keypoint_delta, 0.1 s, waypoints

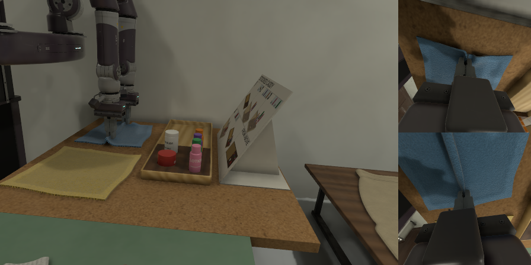R -290 328 904, 1 100 2, 100 0 -6, 4. L -286 328 1090, -2 100 -1, 100 1 -5, 5. Base. Camera 1134, 2 31 95, 100 -8 0

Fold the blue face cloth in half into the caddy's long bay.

R500469501503500497494500498 L499469500495499499504499498 B500500500
